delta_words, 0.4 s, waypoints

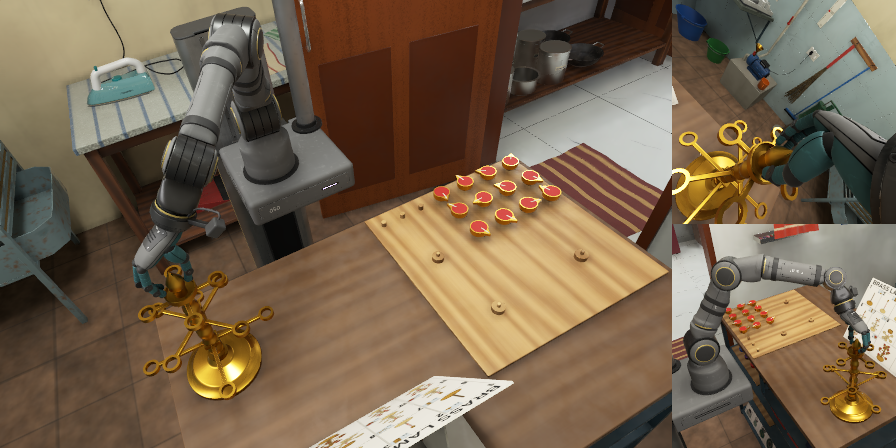R -333 551 438, 1 100 0, -86 1 -50, 33, tips 13 14 105, 19 60 106, 4 60 105. Base. Camera 830, -9 71 70, 99 12 0

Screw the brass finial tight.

R right 4 away 1 ccw 58 close 1t500502500i499502500m500501500 B500500500
